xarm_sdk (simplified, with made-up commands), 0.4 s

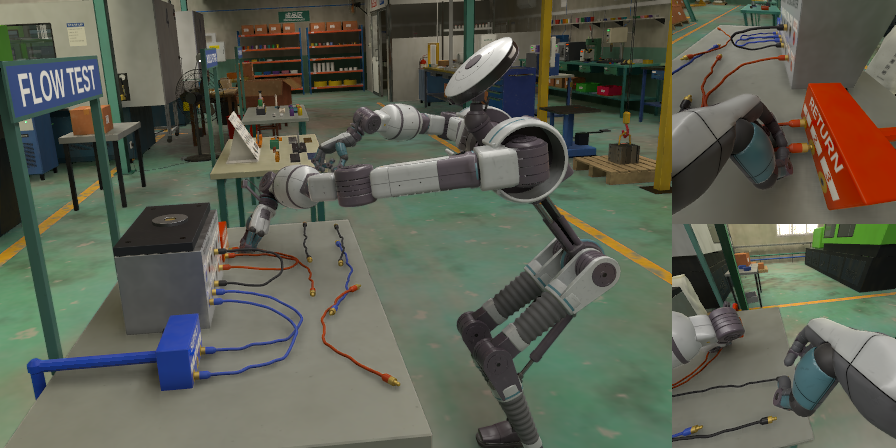R 600 -405 200, 23 50 -84, 91 -42 0, 10, tips 24 37 133, 26 80 135, 9 54 93. L 918 -146 6, 54 -2 -84, 14 -98 11, 0, tips 25 -46 134, 28 -65 136, 9 -56 79. Base. Camera 756 1872 667, -7 -96 -28, -99 9 -5
right.set_servo_cartesian([599.6, -404.5, 199.8, -179.9, -33.2, 65.4])
right.set_gripper_position(69)
right.move_thumb(24.2, 37.0, 133.4)
right.move_index(26.0, 79.6, 135.2)
right.move_middle(8.8, 54.4, 93.5)
left.set_servo_cartesian([917.7, -145.8, 6.2, 172.8, -31.7, 11.9])
left.set_gripper_position(0)
left.move_thumb(25.2, -45.5, 134.0)
left.move_index(28.4, -65.1, 135.8)
left.move_middle(8.8, -55.9, 78.5)
base.move(0.0, 0.0, 0.0)

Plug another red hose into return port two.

right.set_servo_cartesian([600.1, -404.6, 199.5, -179.9, -33.2, 65.4])
right.set_gripper_position(72)
right.move_thumb(24.3, 36.8, 132.8)
right.move_index(25.8, 79.4, 135.2)
right.move_middle(8.8, 54.7, 94.1)
left.set_servo_cartesian([929.2, -145.1, 0.7, 172.8, -31.7, 11.9])
left.move_thumb(25.9, -62.7, 124.3)
left.move_index(30.8, -50.3, 126.0)
left.move_middle(8.9, -55.1, 79.2)
